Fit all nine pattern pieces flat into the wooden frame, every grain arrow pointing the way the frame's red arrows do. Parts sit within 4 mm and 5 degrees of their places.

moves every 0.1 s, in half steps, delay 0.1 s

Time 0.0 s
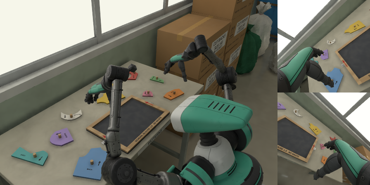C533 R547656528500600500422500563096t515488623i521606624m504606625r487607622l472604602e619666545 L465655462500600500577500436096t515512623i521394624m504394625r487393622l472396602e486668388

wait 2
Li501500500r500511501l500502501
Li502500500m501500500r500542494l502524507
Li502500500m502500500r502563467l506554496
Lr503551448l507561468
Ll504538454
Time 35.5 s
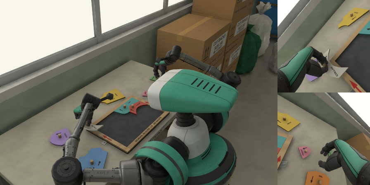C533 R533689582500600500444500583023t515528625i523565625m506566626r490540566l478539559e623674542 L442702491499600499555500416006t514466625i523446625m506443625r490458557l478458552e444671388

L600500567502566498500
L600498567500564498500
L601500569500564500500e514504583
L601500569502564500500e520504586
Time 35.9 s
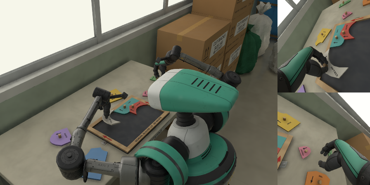C533 R533689582500600500444500583023t515528625i523565625m506566626r490540566l478539559e623674542 L466702508499600499502499400006t514466625i523446625m506443625r490457557l478458552e445673407

L601498569502564500500e529508593
L601498569500564498500e540510600
L598500567500564500500e550510601
L596502565502564500500e560508598
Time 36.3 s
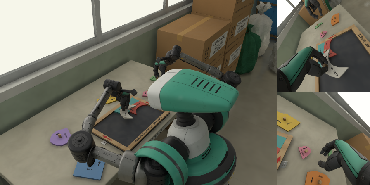C533 R533689582500600500444500583023t515528625i523565625m506566626r490540566l478539559e623674542 L485702522499600499460499408006t514466625i523446625m506443625r490457557l478458552e451674423

L591508560502560500500e567504591
L570520546502544500500e556496566
L544530529502528500500e534490536
L519526512502514500500e514490515
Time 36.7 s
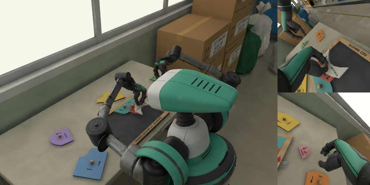C533 R533689582500600500444500583023t515528625i523565625m506566626r490540566l478539559e623674542 L505705536499600500424499435006t514466625i523446625m506443625r490457557l478458552e465674444

L504516502e502494502
L500506500t500493498m500505498e498496496
L500502500t500494498r499500501
Ll500501501
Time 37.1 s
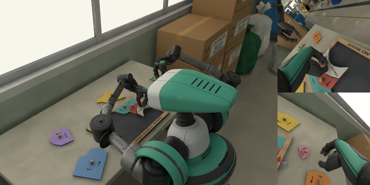C533 R533689582500600500444500583023t515528625i523565625m506566626r490540566l478539559e623674542 L506708537499600500422499438006t514466625i523446625m506443625r490457557l478458552e465673444

Lr500501502
hold
L498500498500496498500
L498502500498494496500e498492496
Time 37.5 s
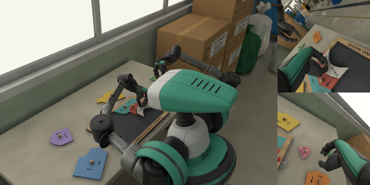C533 R533689582500600500444500583023t515528625i523565625m506566626r490540566l478539559e623674542 L506709537499600500422499438006t514466624i523446625m507443625r490458559l478459553e465673444

L498502500496492496500
L498502500498494496500e498488496
L500504500
L500508500e500492498
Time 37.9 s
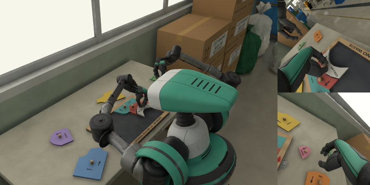C533 R533689582500600500444500583023t515528625i523565625m506566626r490540566l478539559e623674542 L506709537502600499425501434006t514466624i523446625m507443625r490458559l478459553e465671444

L500510500e500490498
L498510500e500492500
L496508504
L495504509
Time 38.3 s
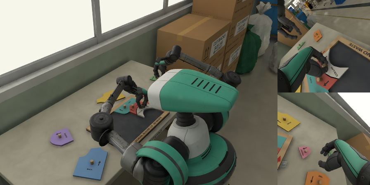C533 R533689582500600500444500583023t515528625i523565625m506566626r490540566l478539559e623674542 L506711537502600499425501434006t514466624i523446625m507443625r490458559l478459553e465669443

L497504506
L498504504
hold
hold
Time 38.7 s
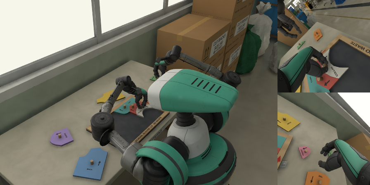C533 R533689582500600500444500583023t515528625i523565625m506566626r490540566l478539559e623674542 L505712539502600499425501434006t514466624i523446625m507443625r490458559l478459553e466670444

Lt501494498m499504498
Ll501500501
Lt500495499i500501500m500503499
Lt500498500i500501500m500501500l500500499
Lt500501500i500499500m501499500l499500499
Lt500501500i500498500m500499500
Lt500502500i500497500m500498500
L502500500t500502500i500497500m500497500
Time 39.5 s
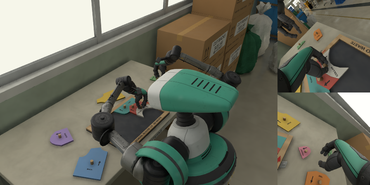C533 R533689582500600500444500583023t515528625i523565625m506566626r490540566l478539559e623674542 L505713539502600499425501434009t514468625i523445625m507442625r490458559l478459553e466670445

Lt500505500i500493500m500494500r500500501l501500501
Li500492500m500494500r500502503l501500503
Lt501502500i500493500r500501505
Lr500501505l500500503
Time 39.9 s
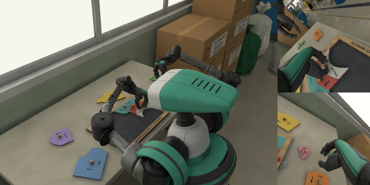C533 R533689582500600500444500583023t515528625i523565625m506566626r490540566l478539559e623674542 L505713539502600499425501434021t514472625i523436625m507435625r490460562l478460555e466670445

hold
Lr500500502l500500502
L500498502
L502490502r500500501
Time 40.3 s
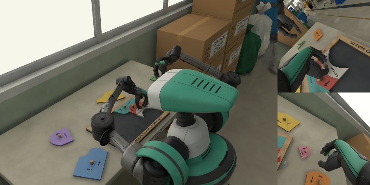C533 R533689582500600500444500583023t515528625i523565625m506566626r490540566l478539559e623674542 L505713539502600499425501434022t515472625i523435625m507435625r490460565l478460557e466670445

L500478500500498500500l501501502
L494464497498496500500l500500501
L485456490498492500500l500501501
L461466476500478500500l500501501
